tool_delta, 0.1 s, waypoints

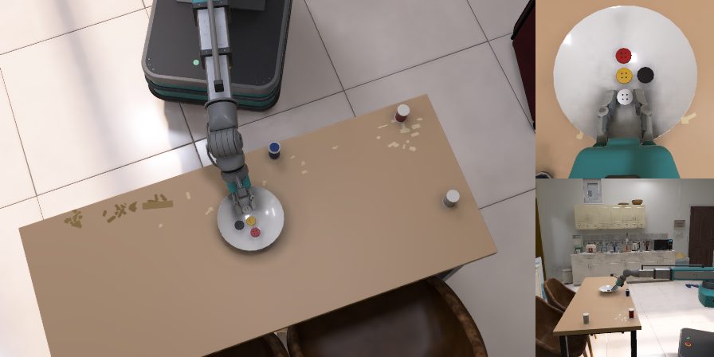R -65 1888 534, 24 74 -63, -93 0 -36, 24. Camera 2656, 0 95 31, 100 1 0

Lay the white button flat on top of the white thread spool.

R508500492500501500495
